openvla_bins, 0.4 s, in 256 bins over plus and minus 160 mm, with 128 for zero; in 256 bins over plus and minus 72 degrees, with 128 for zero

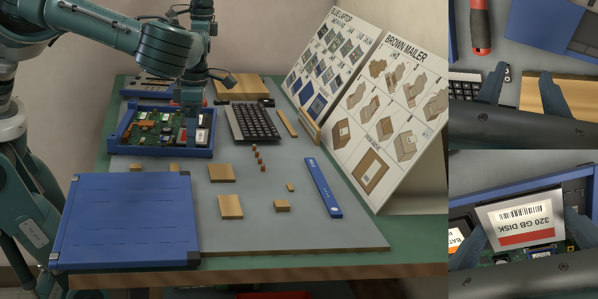R -73 -36 1347, -3 93 38, -2 37 -93, 99. L -66 -243 1632, -3 93 37, 4 -37 93, 44. Base. Camera 506, 3 -93 -37

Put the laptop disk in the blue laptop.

128 129 128 128 128 128 255 128 128 128 128 128 128 101 128 128 128
